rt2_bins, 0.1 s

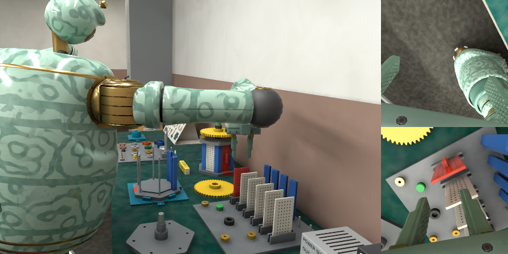R 519 -339 194, 0 0 -100, 61 -79 0, 40. L 382 399 323, 0 1 -100, 0 -100 -1, 110. Base. Camera -400 -737 487, 82 54 -20, 55 -83 1

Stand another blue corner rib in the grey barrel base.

0 128 107 126 128 128 86 163 128 128 128 128 128 128 0 128 128 128
